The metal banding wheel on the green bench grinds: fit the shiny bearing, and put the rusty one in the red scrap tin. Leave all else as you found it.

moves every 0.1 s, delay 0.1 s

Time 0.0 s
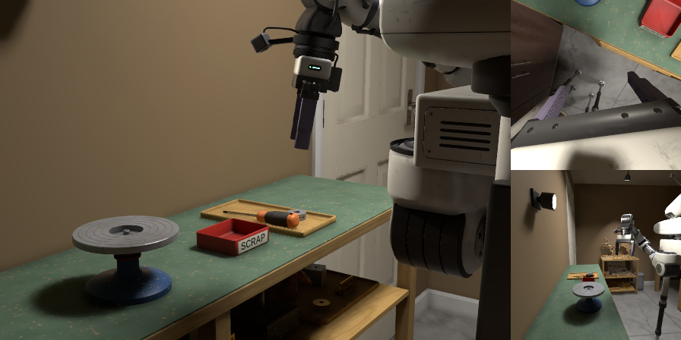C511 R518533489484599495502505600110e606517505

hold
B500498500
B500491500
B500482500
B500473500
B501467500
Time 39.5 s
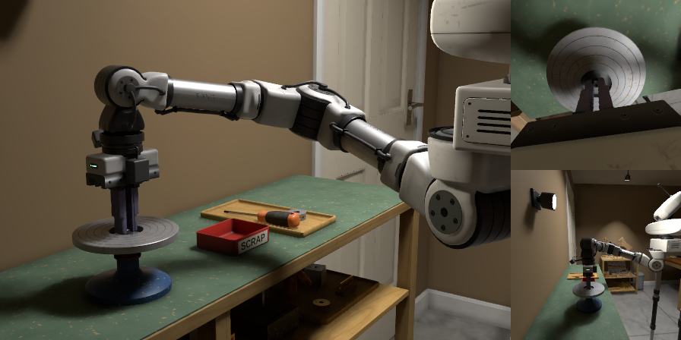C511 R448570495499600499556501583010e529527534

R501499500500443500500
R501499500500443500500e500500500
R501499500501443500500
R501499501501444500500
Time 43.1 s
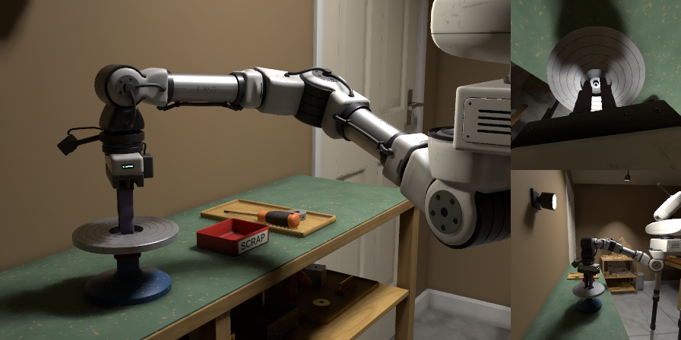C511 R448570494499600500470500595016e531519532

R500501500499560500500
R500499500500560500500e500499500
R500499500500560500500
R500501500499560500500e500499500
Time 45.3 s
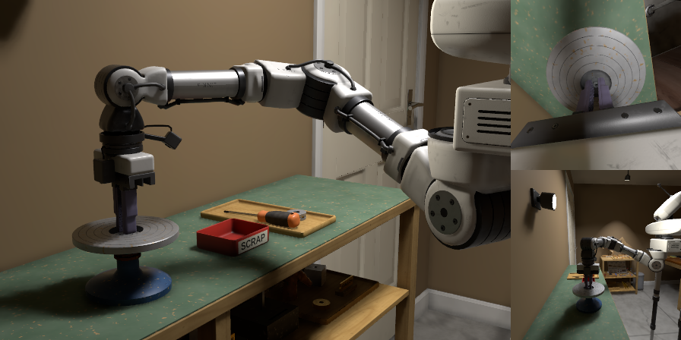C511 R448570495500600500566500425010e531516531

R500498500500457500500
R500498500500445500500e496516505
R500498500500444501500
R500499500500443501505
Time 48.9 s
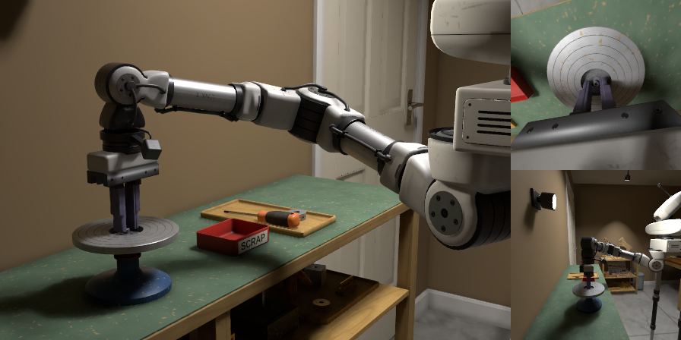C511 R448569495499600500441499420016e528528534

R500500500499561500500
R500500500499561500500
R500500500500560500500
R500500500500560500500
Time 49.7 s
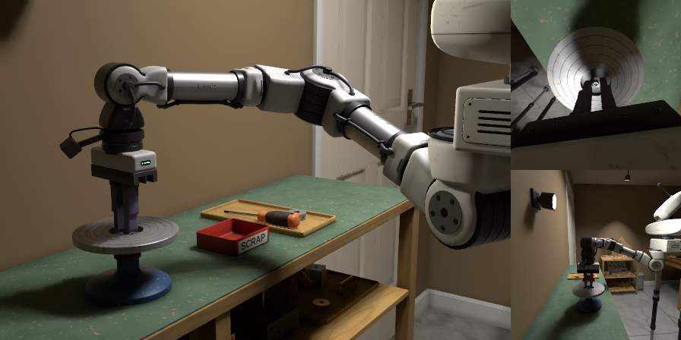C511 R448569494499600500433500575016e531519531

R500499500500560500500e499502500
R500500500499560500500
R500500500500561500500e501499500
R501500500500561500500e500500500
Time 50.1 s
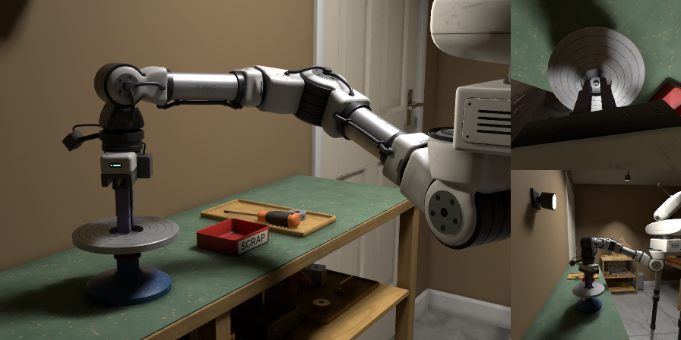C511 R448569494499600500500500600016e531519532

R500500500499560500500
R500500501499560500500e500500500
R500500500499560500500e499501500
R500501499499560499500e498505501
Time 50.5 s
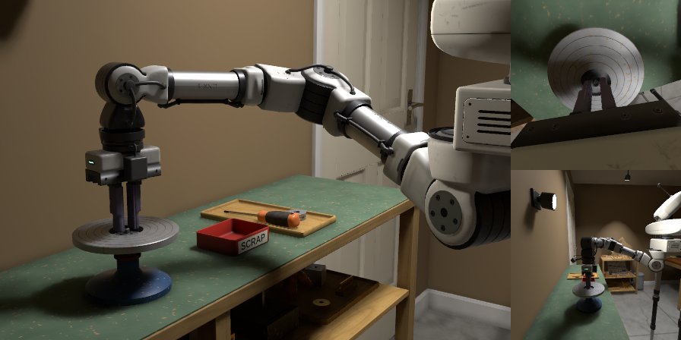C511 R448569495499600500581501559016e531518532

R500500500500561499500e498502500
R500500500500561500500
R500500500500560500492
R500500500500560500500
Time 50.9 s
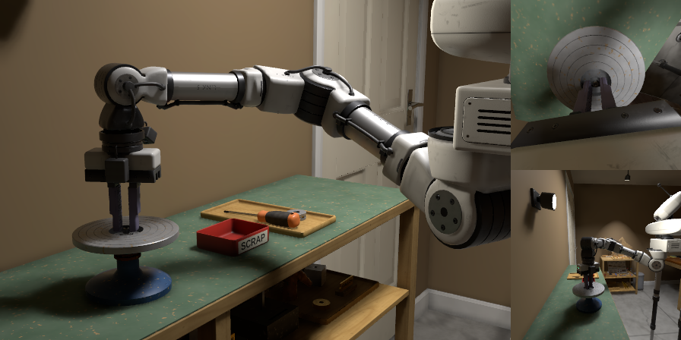C511 R448569494499600500598501480016e531519532

R500500500499557500500
R500500500499537500500
R500500500500516500500
hold
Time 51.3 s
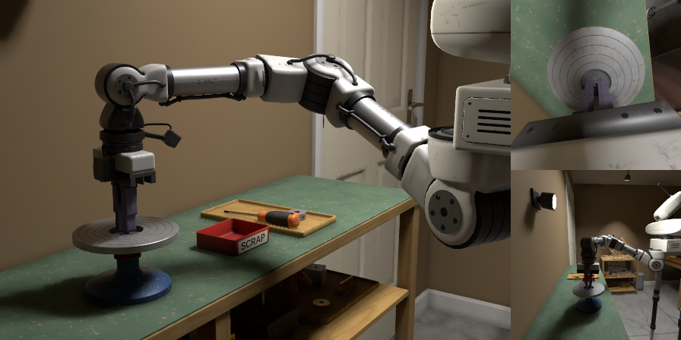C511 R448569495499600500567500426010e532513530

R500500500500500500497
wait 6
R500501500
hold
hold
R500501500500477500500
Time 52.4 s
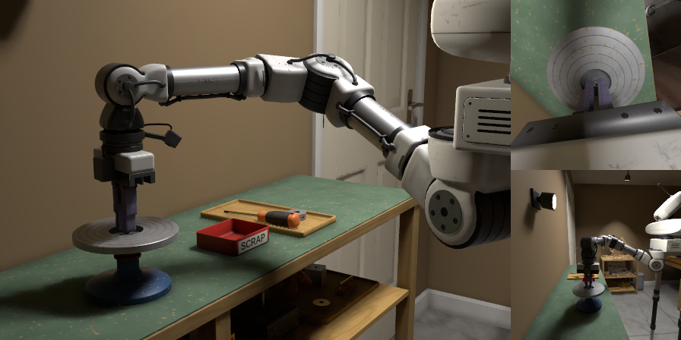C511 R448569495499600500566500425010e532513529

R500501500500454500500
R500501500500440500500e496519507
R500500500501439500500
R500500500501439500500
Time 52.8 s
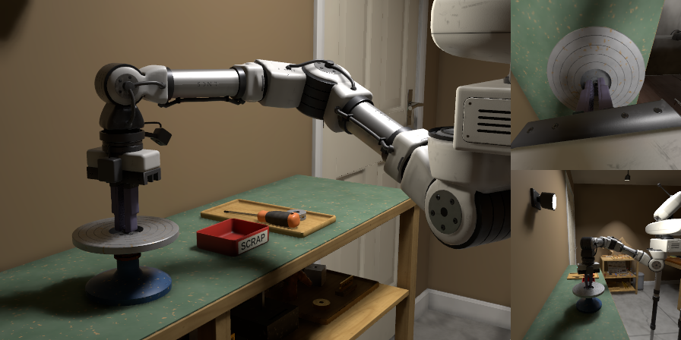C511 R448569494499600499594500466010e531517531

R500500500501440500500
R500500500500440500500
R500500500500440500500
R500500500500440500500
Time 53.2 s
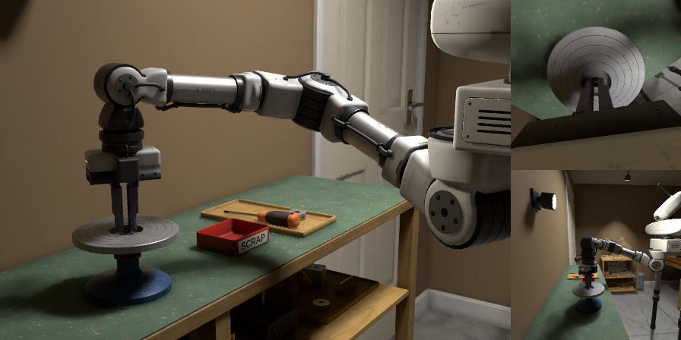C511 R448569494500600500589500547010e529522532

R500500500500440501500
R500500500500439501500
R500500500500439501500e496514502
R500500500501440500500
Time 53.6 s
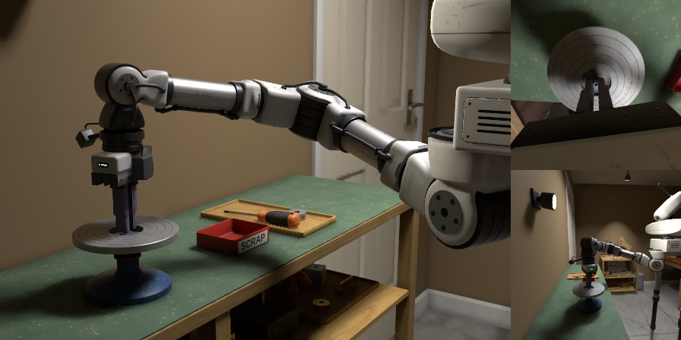C511 R448569494499600499525501597010e529527534

R500501500501440500500e500500500
R500501500501440500500
R500501500500440500500
R500501500500439500500e500504501
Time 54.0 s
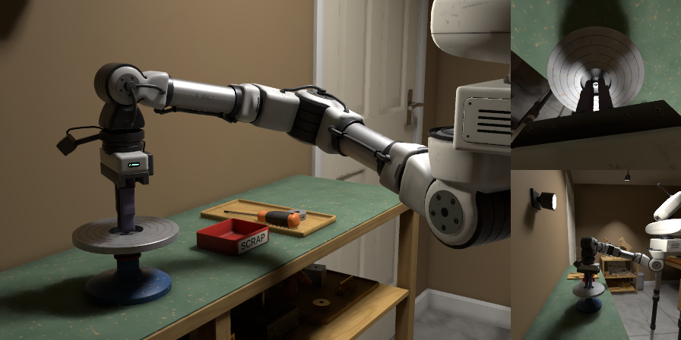C511 R448569494499600500445500584010e528529534

R500501500500439500500e502496500
R500501500501440500500
R500501500501440500500
R500501500500440500500e500500500
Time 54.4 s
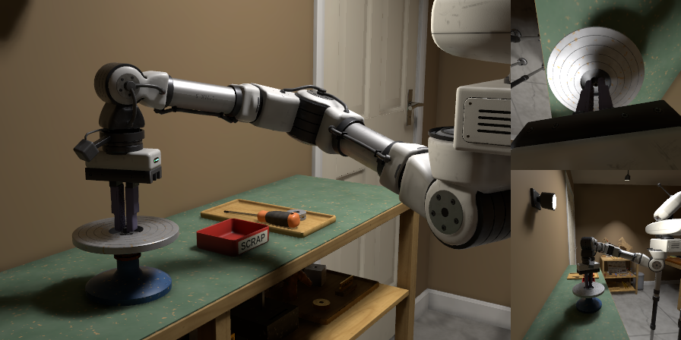C511 R448569494500600500401500516010e528529534

R500501500500440500500e503494500
R500501500500440500500
R500501500501439500500
R500501500501439500500e499501500
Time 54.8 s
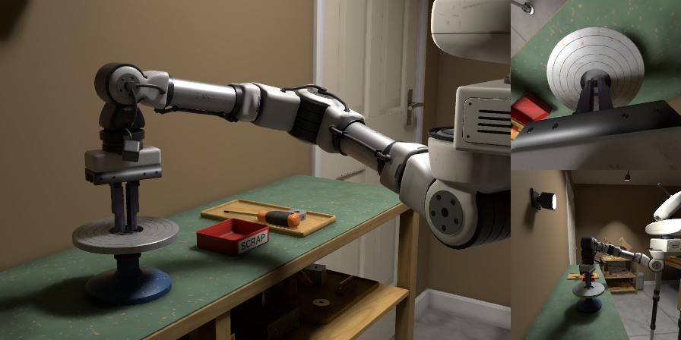C511 R448569494499600500416499446010e528529534

R500501500501440500500e500496499
R500501500500440500500
R500501500500447500507
R500501500500485500500
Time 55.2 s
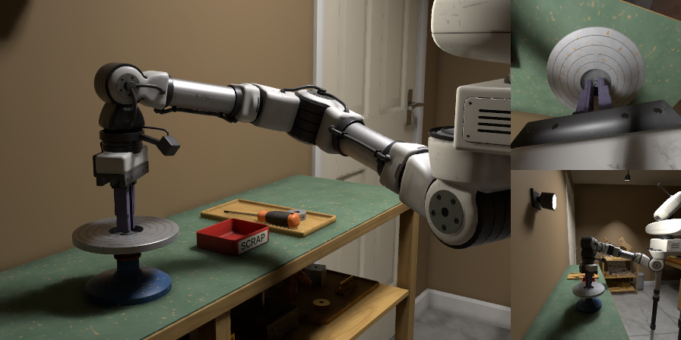C511 R448569494499600500493500400010e528529534

R500501500500529500500
R500501500500555500500
R500501500500560499500
R500499500499561500500
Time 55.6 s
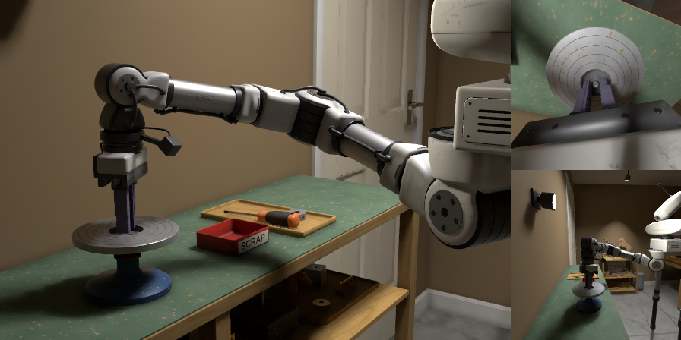C511 R448569494499600500477500403017e528529534

R500500500499561500500
R500500500500560500500
R500500500499560499500e504484496
R500499500499560500500
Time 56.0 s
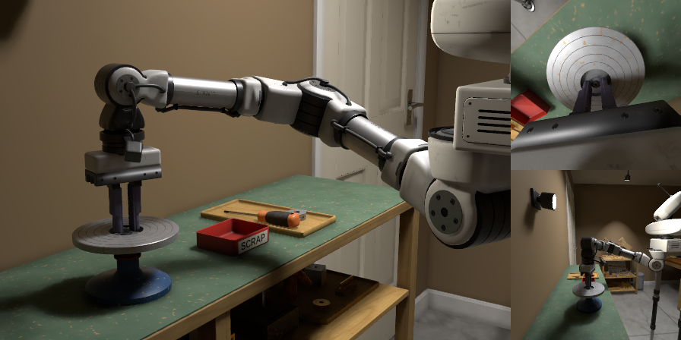C511 R448569494500600500412500452017e529524533

R500500500500561500500
R500500500500560500500e500497499
R500500500500560500500
R500501500499560500500e501500501
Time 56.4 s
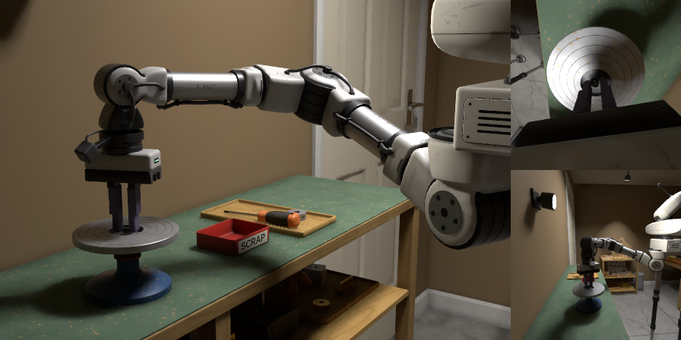C511 R448569494500600500405500533017e530519531

R500500500500561500500e500503501
R500500500499561500500
R500500500500560500500e500502501
R500499501500560500500e500501501
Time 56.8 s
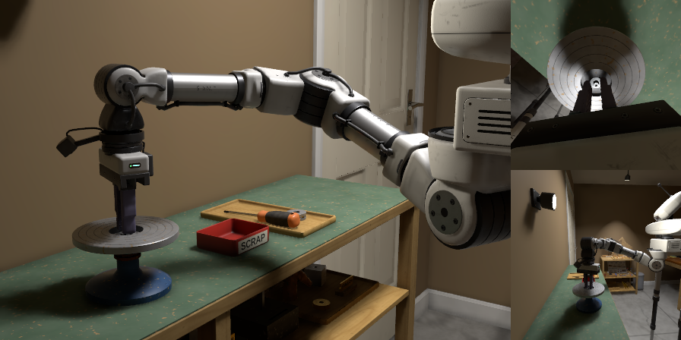C511 R448570494500600500461500592017e530519532

R500500500499560500500
R500500500499561500500e501498499
R500500500500561500500e501500500
R500500500500560500500e499501500
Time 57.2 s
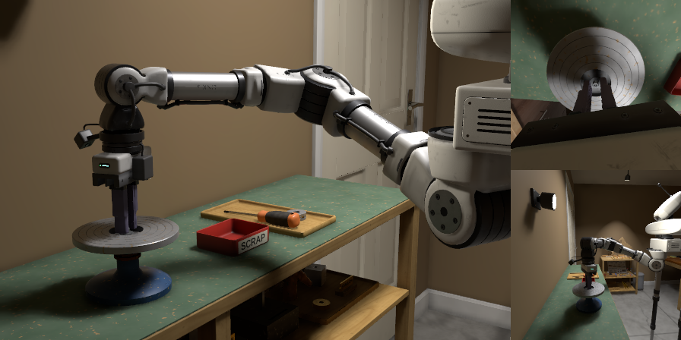C511 R448569495499600500542501591017e531518532

R500500500500560500500e499503501
R500500500499560500500
R500500500499561499500e500497498
R500499500499561499500e500500500
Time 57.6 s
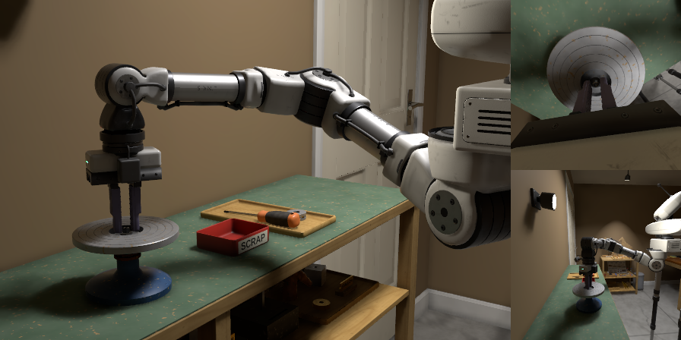C511 R448569494499600500595501530017e531519532

R500500499500560500491
R500501500500560500500e502493498
R500500500500557500500
R500500500499538500500
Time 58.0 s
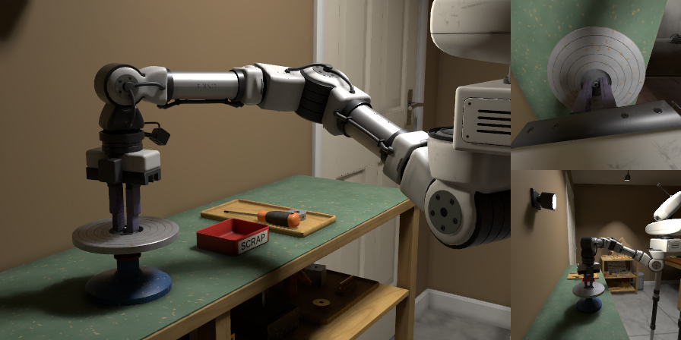C511 R448569494499600500591501459017e531517531

hold
R500500500
hold
hold
hold
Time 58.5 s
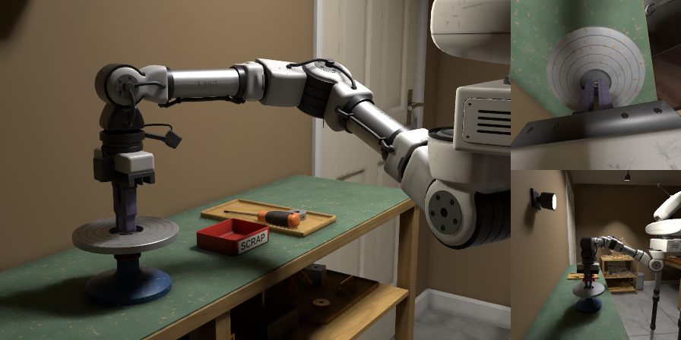C511 R448569495499600500565500424010e532515530

hold
R500500500500478500500
R500500500501456500500
R500500500501443500500
R500500500501442500500
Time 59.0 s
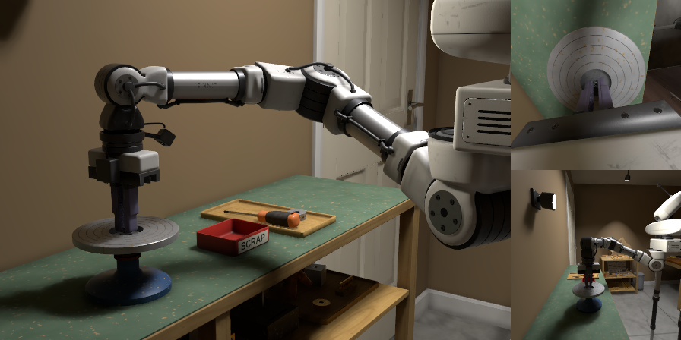C511 R448569494499600500589501454010e531517531

R500500500500442500500
R500499500500442500500
R500499500500442500500
R500499500501442500500
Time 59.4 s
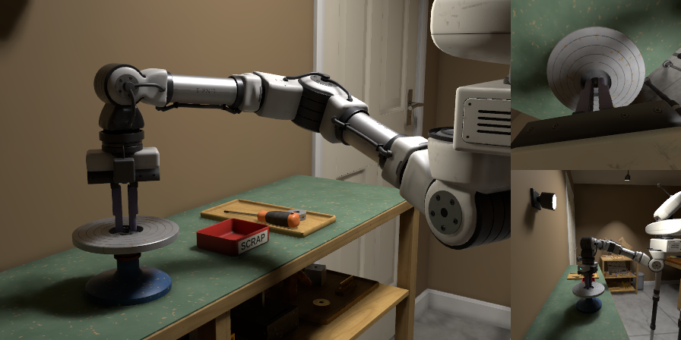C511 R448569494500600500595500532010e530522532

R500499500500442501500e496515503
R500499500500442501500
R500499500500442500500
R500499500501442500500
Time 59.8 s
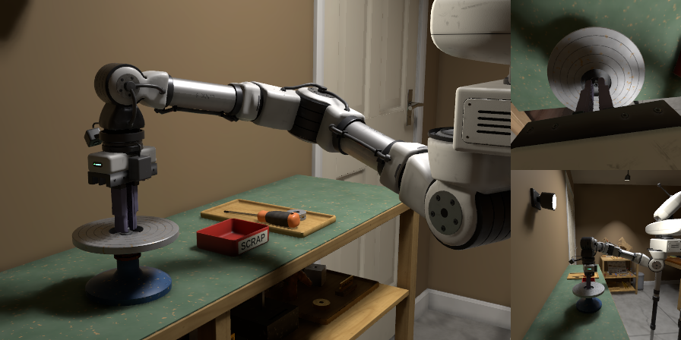C511 R448569494499600500543501590011e528528534

R500500500501442500500e500500500
R500500500500442501500e502495500
R500499500500442500500
R500499501500442500500
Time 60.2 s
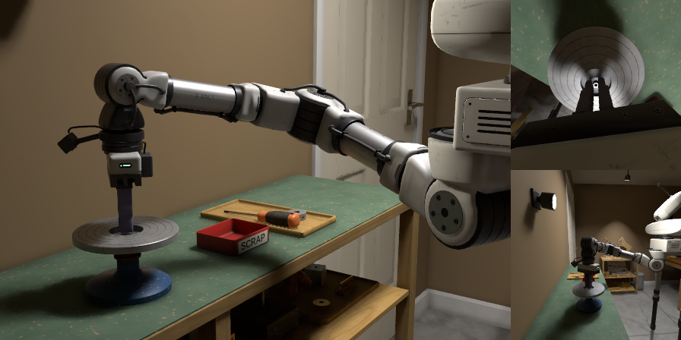C511 R448569494499600500475500597011e528528534

R500499500501442500500e499502500
R500499500501442501500e501497500
R500499501501442500500
R500499501500442500500
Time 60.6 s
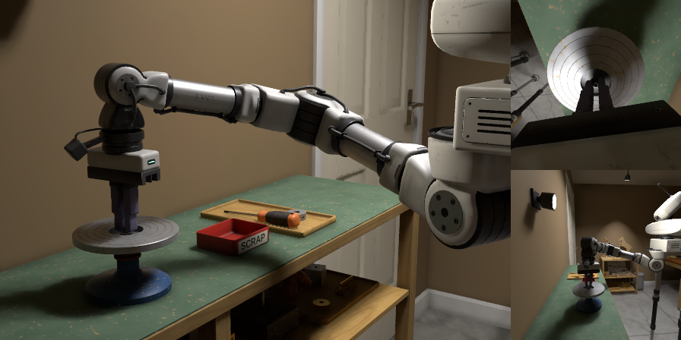C511 R448569494499600500409499540011e528529534

R500499501500442500500e500499500
R500500500500443500500e502493499
R500500500501443500500
R500499500501442500500
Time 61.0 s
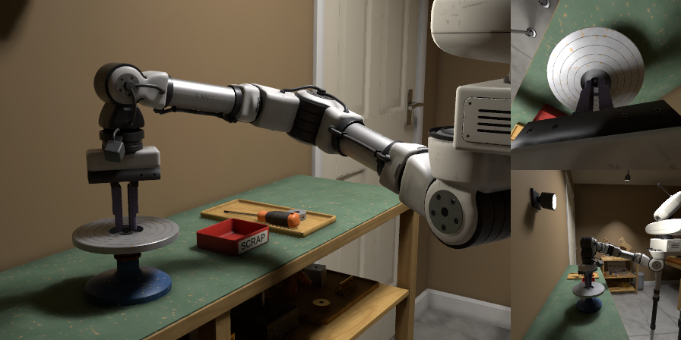C511 R448569494500600499407500463011e528529534

R500499500500442500500e500500500
R500500500500442501500e502495500
R500500501500442501500
R500500500501445500500
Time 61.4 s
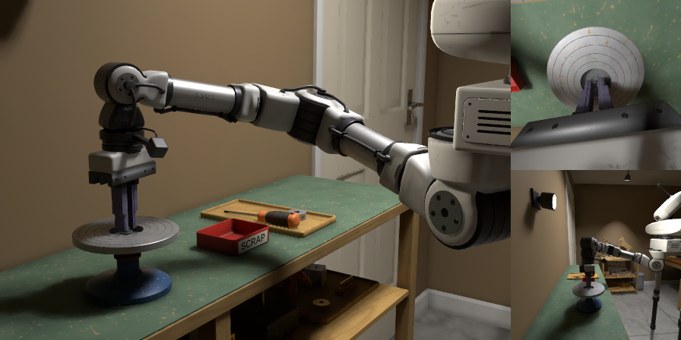C511 R448569494499600500462499408011e528529534

R500498500501464500500
R500497500
R500498500500498500500
hold
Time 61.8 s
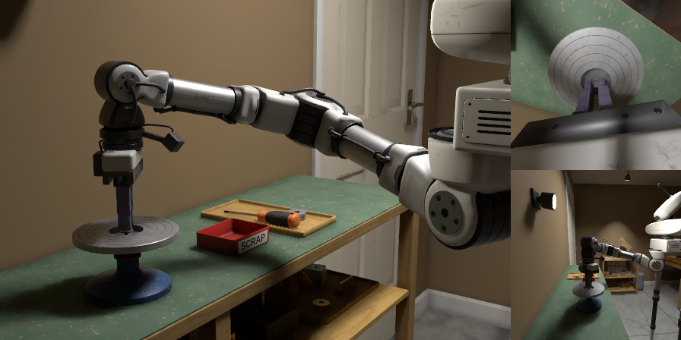C511 R448568495499600500503500400011e527530534

R500500500
R500500500500500500500
hold
hold
R500501500
R500502500500500500512
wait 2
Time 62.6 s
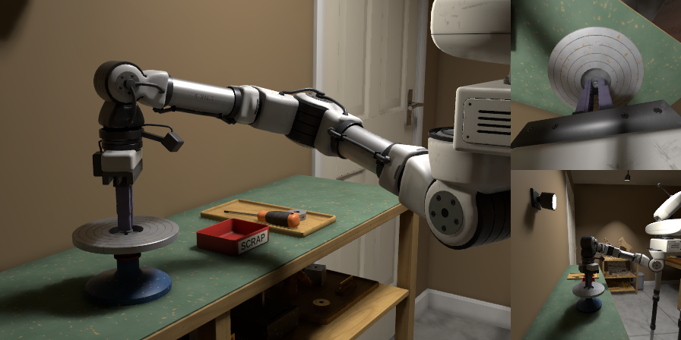C511 R448569494500600500503500400011e527530534

hold
hold
hold
R500492500
R500485500500503500540
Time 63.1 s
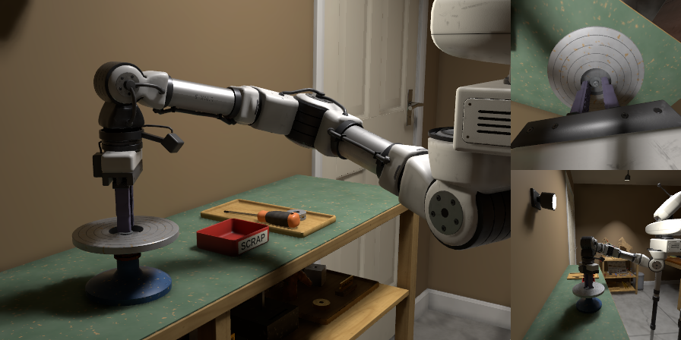C511 R448569494500600500503500400023e527530534

R500482497500519500540
R499485495500536500540
R498490493499548500540
R498495493499553500540
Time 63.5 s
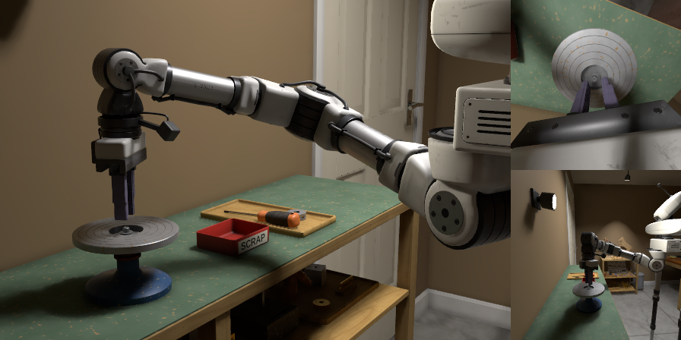C511 R448563493500600500479500402023e527526532

R499499493499554499528
R498500493500555499500
R498500492500555500500
R498500492500555500500
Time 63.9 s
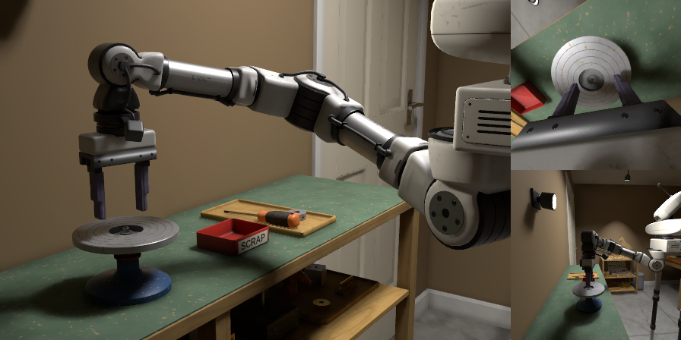C511 R448561491500600499425500434064e527521530

R499501492499554500500
R498501493500555500500
R498501493500555500500e498496496
R498500493500555500500e497497496
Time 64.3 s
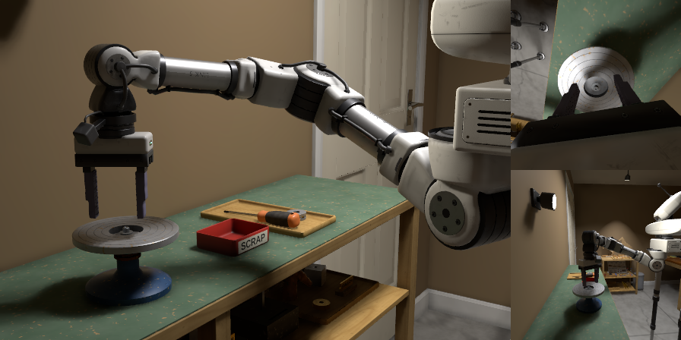C511 R447562488500600500401500514064e527516527

R499500492499554500500e496502498
R498500492500555500500e496501497
R498501492500555500500e497499497
R498502493500554500500e496502498
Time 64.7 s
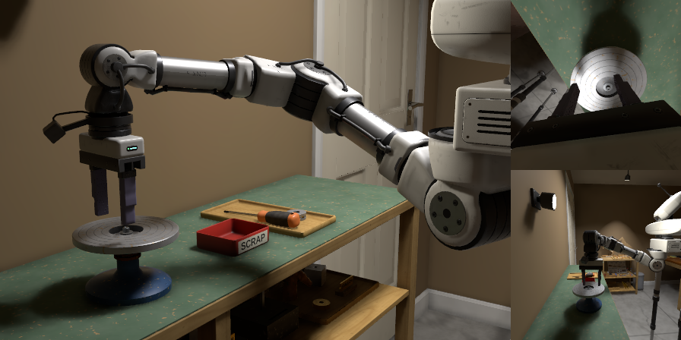C511 R446562485500600500437500578064e525516526

R499503493500552500500e496502498
R499506494500548500500
R498508495500536500500
R499509497500522500500e498505501
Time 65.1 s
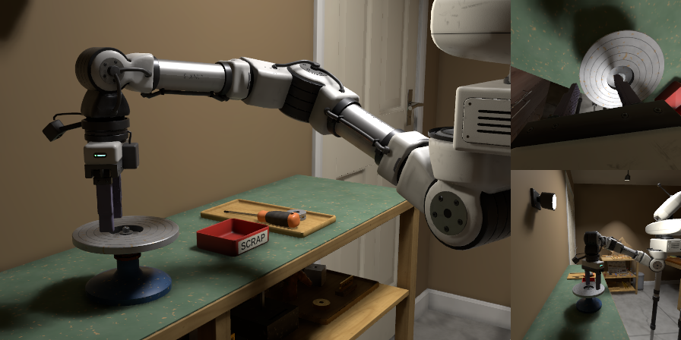C511 R445563482500600500504500600064e524516525

R500507499499510500500e498509503
R500503500
R500500500500501500500
hold
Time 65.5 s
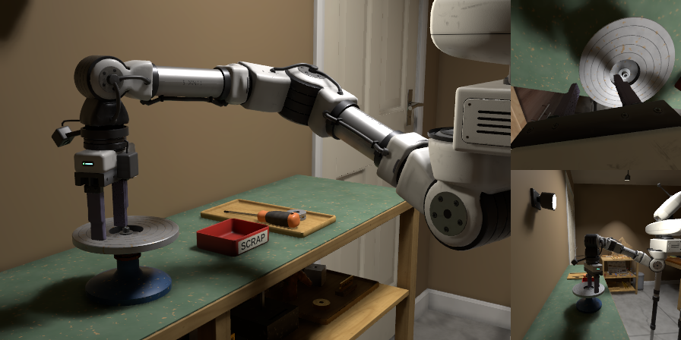C511 R445566481500600499525501597064e523518525

hold
hold
hold
R500504500
R501508501
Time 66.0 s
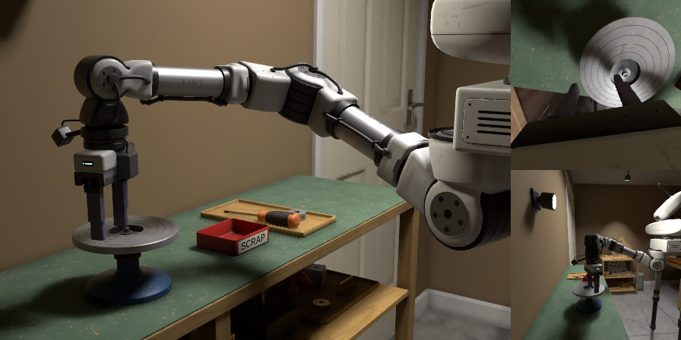C511 R445566481500600500525500597064e523517525

R501511501500499500500
R500510500
R500509499
R500508500
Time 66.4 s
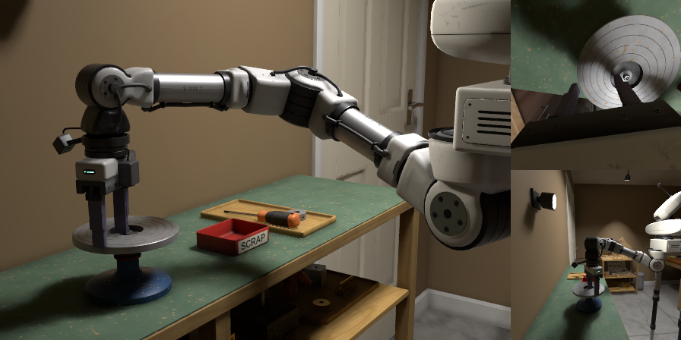C511 R445569481500600500524500597064e523519526

R500505500
hold
R500500500
R500500500500500500482
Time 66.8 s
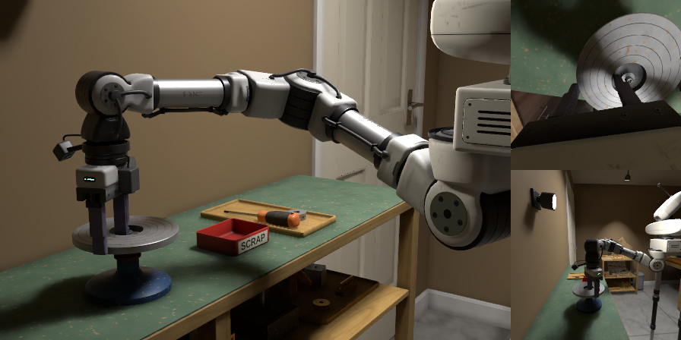C511 R445571481500600500524500597064e523520526

hold
R500500500
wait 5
R500499501501501500500
R500497502502501500500
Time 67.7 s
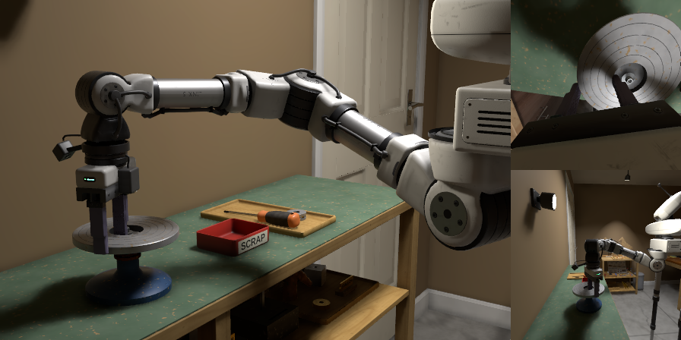C511 R445571481500600500524500597058e523520526

R501496502
R501495502
R501493501
R501492501502500499500
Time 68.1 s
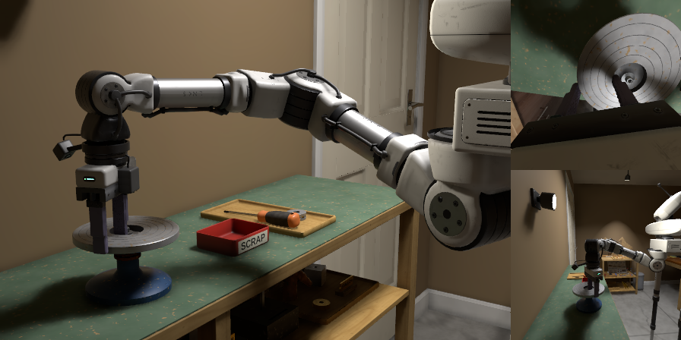C511 R445571481500600500524500597058e523520526

R501492501
R500493501
R500493501
R501492501
